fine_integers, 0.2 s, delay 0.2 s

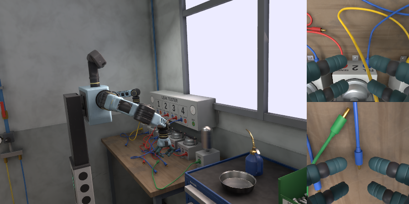R 385 -291 56, -1 0 -100, 99 -11 -1, 23, tips 19 -20 109, 19 20 109, -19 20 109, -19 -20 109. L 443 281 202, 0 0 -100, 0 100 0, 24, tips 19 20 109, 19 -20 109, -19 -19 109, -19 20 110. Base. Camera -269 -1567 674, 42 89 -17, 90 -44 -7
38504,-29094,5570,-23364,-20853,163,2337,1868,-1964,10910,1857,1993,10910,-1857,1994,10909,-1857,-1968,10886,44258,28081,20219,-5,-31393,-16,2367,1857,1998,10930,1857,-1989,10930,-1857,-1926,10917,-1857,2005,10960,0,0,0

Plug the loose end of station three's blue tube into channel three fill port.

38634,-28571,3996,-23121,-20910,-198,2310,1869,-1953,10903,1857,2054,10934,-1857,2048,10928,-1857,-2017,10904,44278,28073,20214,-4,-31393,-22,2361,1857,2004,10923,1857,-1952,10918,-1857,-1978,10933,-1857,2051,10978,17,6,0
